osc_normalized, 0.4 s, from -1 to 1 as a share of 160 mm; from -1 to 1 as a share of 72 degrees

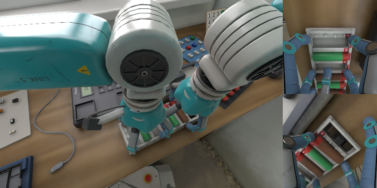R 293 -131 24, 15 5 -99, -94 -31 -15, 69, tips 0 -43 122, 75 0 122, 0 40 123, -85 0 118. L 261 -25 26, 0 0 -100, 45 89 0, 86, tips 0 49 123, 51 0 123, 0 -50 123, -50 0 123. Base. Head -7 53. Camera 149 -9 312, 59 -7 -80, -12 -99 0

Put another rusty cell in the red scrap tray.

[0.019, 0.005, 0.005, -0.018, 0.062, 0.002, -0.07, 0.000, 0.011, 0.001, 0.030, 0.000, -0.015, 0.000, 0.000, 0.000, -0.011, 0.000, -0.007, 0.000, 0.000, 0.000, 0.000, 0.000, 0.000, -0.36, 0.000, 0.000, 0.000, -0.006, 0.000, 0.000, 0.000, 0.000, 0.000, 0.000, 0.000, 0.000, 0.000, 0.000, 0.000, 0.000, 0.000]
